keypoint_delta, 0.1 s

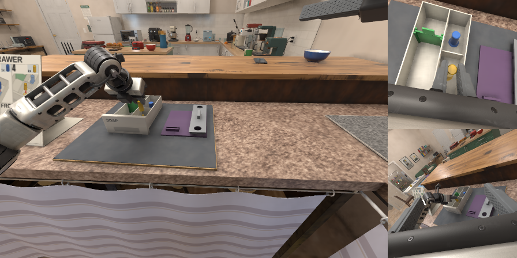R 143 -40 277, -60 12 79, 77 36 53, 110. L -205 233 523, 6 75 66, 100 0 -9, 17. Camera 343, 0 57 82, 100 0 0

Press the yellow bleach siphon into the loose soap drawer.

R500500500 L500509500483500502516500498
